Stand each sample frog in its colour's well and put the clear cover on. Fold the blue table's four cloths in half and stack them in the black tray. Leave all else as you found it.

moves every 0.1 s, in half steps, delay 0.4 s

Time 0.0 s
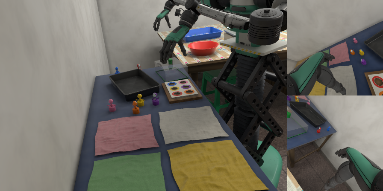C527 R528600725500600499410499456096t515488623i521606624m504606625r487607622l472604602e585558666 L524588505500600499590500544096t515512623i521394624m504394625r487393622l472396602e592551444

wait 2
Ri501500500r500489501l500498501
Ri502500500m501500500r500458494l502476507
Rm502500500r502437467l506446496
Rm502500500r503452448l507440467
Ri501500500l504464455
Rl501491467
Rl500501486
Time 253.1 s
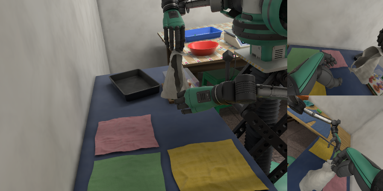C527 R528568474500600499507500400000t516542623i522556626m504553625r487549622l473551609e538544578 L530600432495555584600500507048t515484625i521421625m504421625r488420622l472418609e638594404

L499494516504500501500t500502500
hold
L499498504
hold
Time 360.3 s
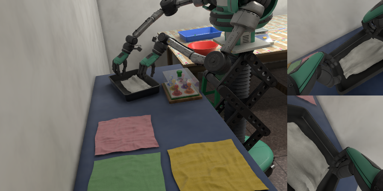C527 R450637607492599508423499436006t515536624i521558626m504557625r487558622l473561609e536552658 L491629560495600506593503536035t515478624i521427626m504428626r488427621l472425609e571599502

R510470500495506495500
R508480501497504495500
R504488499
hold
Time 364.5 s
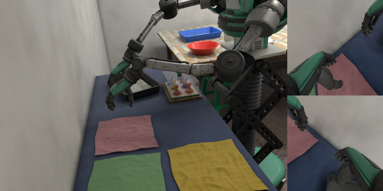C527 R458628527500600495403499477061t515508624i521585626m503585625r488586622l473588609e530547601 L463628477499600504600501496062t514492624i521415626m504415626r488414621l473412609e567584450

B501545500
B501536500
B501526501
B500516500
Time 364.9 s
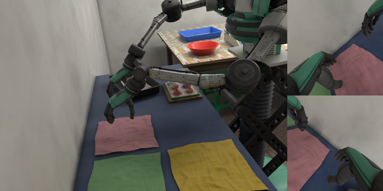C527 R460628502500600495403499477061t515508624i521585626m503585625r488586622l473588609e532547576 L465628452499600505600501496062t514492624i521415626m504415626r488414621l473412609e570584425

hold
hold
hold
hold
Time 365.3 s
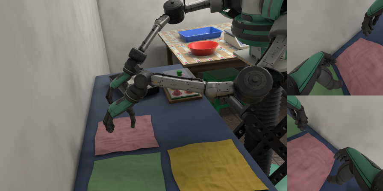C527 R461628488500600496403499477061t515508624i521585626m503585625r488586622l473588609e533547561 L466628438499600505600501496062t514492624i521415626m504415626r488414621l473412609e571584410

hold
hold
hold
hold
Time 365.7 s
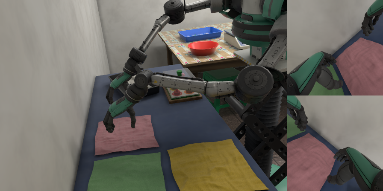C527 R461628488500600495403499477061t515508624i521585626m503585625r488586622l473588609e533547559 L466628438499600504600501496062t514492624i521415626m504415626r488414621l473412609e571584409

hold
R500506502 L500506502
R500514502 L502514500
R499526504 L504526503500498500500
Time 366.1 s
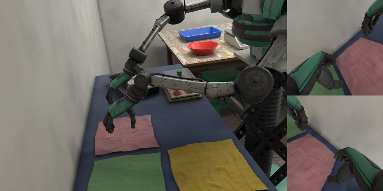C527 R461628488500600495403499477061t515508624i521585626m503585625r488586622l473588609e533547559 L466628438499600504600501496062t514492624i521415626m504415626r488414621l473412609e571584408

R499532506 L504534503500496500500
R501542508502498500500 L503544505500496500500
R500548510 L503548505498496500500
R501550508 L503548505498496500500
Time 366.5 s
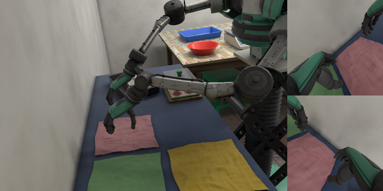C527 R461630488500600495403499477061t515508624i521585626m503585625r488586622l473588609e533548559 L466630438499600504600501496062t514492624i521415626m504415626r488414621l473412609e571584409

R499548506 L502546502
R499542504 L502542500500498500500
R499536504e505518485 L502536502
R500530500e503512484 L502530502
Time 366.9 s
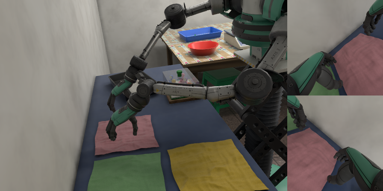C527 R461638490500600496403499476061t515508624i521585626m503585625r488586622l473588609e534553558 L467638439499600504600501499062t514492624i521415626m504415626r488414621l473412609e572586411

R500524500 L500522500
R502518500 L500516500
R500510500 L498508500
hold
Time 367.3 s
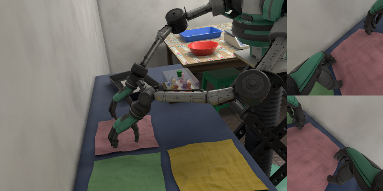C527 R461646490500600496403499476061t515508624i521585626m503585625r488586622l473588609e535558555 L467646439500600503600500500062t514492624i521415626m504415626r488414621l473412609e573588413

L500502500
hold
hold
hold
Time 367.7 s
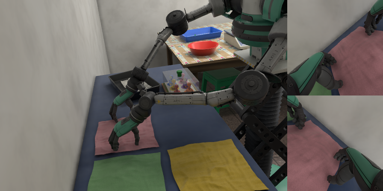C527 R461650490500600496403499476061t515508624i521585626m503585625r488586622l473588609e535560553 L467650439499600503600501500062t514492624i521415626m504415626r488414621l473412609e572589415

R500500500 L502500500
R500504500 L502502500
R502506500 L500506500
R502508500 L500506500
R500508500 L500506500
R500510500m501500500 L500506500
L500508500
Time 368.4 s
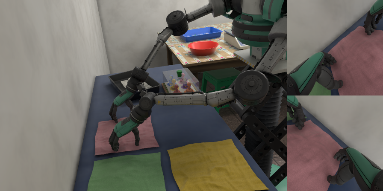C527 R461650490500600496403499476061t515508624i521585626m503585625r488586622l473588609e536560553 L467650439499600503600501500062t514492624i521415626m504415626r488414621l473412609e572589415

R502508500 L500508500
L500510500
R502508500m501501501
L500510500t501499500m500499500
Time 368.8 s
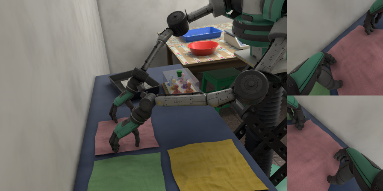C527 R461651490500600496403499476062t515508624i521585626m504585625r488586622l473588609e536561552 L467651439499600503600501500062t514492624i521415626m504415626r488414621l473412609e572589415

L500510500500500500500
Lt501498500
Rt499500500
hold
Rm500501500 Lt501497501
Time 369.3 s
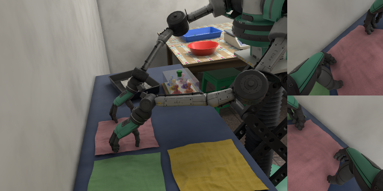C527 R461651490500600496403499476062t515508624i521585626m504585625r488586622l473588609e536561552 L467652439499600503600501500063t514493624i521415626m504415625r488414621l473412609e572589416

L500508500500500498500t502497501
L500508500501500496500m501498501
Rm500501501 Lt502497500
Lt501499500m500499501r500502500l500501500
R500508500500498500500 Lt500495500i500502500m500501500r500506500l500506500
Lt500491500i500505500m500503500
Lt500493500i500504500r500504500
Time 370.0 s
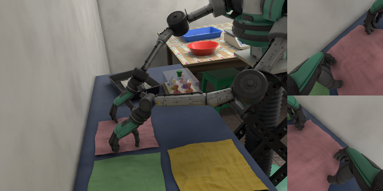C527 R461651490500600496403499476062t515508624i521585626m504585625r488586622l473588609e536561552 L467652439500600503600500500062t515492625i521415626m504415625r488414621l473412609e572589416

R502510500 Lt500495499r500502500l500502500
Lr500502500l500502500
Lm500504501r500503500l500503500
Rm501502501 Lt500499500m500504500r500503500l500503500
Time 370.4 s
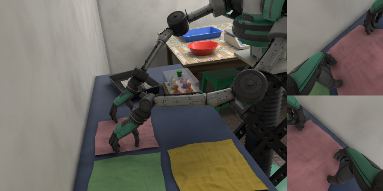C527 R461651490499600496403498476062t515508624i521585626m504585625r488586622l473588609e536561552 L467652439500600503600500500058t515490625i521418626m504415625r488420622l473418609e572589416

Rt499500501m501502501 Lm500504500r500503500
Rm501502500
Rt499506500i500495500m501495500r500495500l500496500 Lt500492500i500505499m501506500l500501500
Rt500510500i500490500m500489500r500489500l500490500 L502510500t501480497i500511498m501509499
R500508502i500489500m500488500r500488500l500490499 Lt502469493i500516497m501513498r500501500l500501500
Rt500498500i500488500m500500499r500488500l500491499 Lt503470491i500516497m500515498r500504500l500504500
Ri500487499m500503499r500488500l500489500 L504510499500500498500t502480493i500513497m500515498r500507500l500506500
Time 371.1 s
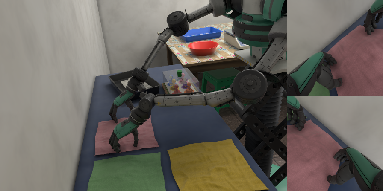C527 R461650490500600496403499476061t515508625i521585626m504585626r488586622l473588609e536561553 L467652439499600503600501500054t515487624i521420626m503417625r488425622l473422609e572589416

Rt500499500i500495500m500498500r500497500l500495500 L504508499t501489496i500510498m500514498r500508500l500508500
R500500500t500513498i500497498m500492499 L500500500500500500500t497518509i500494504m500495502r500503500l500503500
Rt501527495i499492496m500488498r500501500l499500500 Lt497517508i500495503r500505500l500505500
Rt503536491i499485495m500486497r500497500l500497500 Lt498512506i500498502r500505500l500505500
